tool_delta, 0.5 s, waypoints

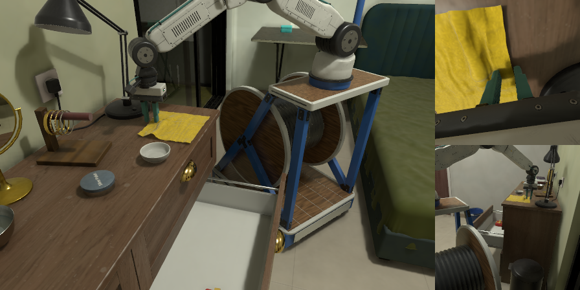R -229 453 933, 0 100 0, -98 0 18, 23. Camera 912, 0 52 86, 100 0 0

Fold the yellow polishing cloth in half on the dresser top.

R501500512500500500490
